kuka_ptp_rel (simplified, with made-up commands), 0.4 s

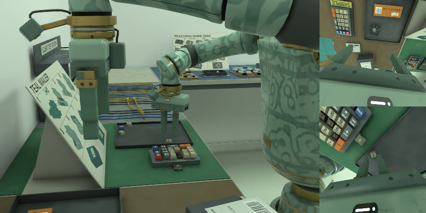R joints 80 36 -83 115 109 -112 52, 431 -126 49, 1 0 -100, 89 -46 1, 25. L joints 118 49 -97 70 142 -124 64, 575 384 257, 0 0 -100, 0 -100 0, 110. Torso joints 269. Base. Camera 495 866 408, -3 -96 -27, -100 3 0

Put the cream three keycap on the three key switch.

R: PTP_REL {A1 -1.04, A2 0.50, A3 0.27, A4 -0.18, A5 -1.06, A6 0.75, A7 -2.29}
L: PTP_REL {A1 0.03, A2 -0.01, A3 -0.02, A4 0.06, A5 0.02, A6 -0.01, A7 0.07}
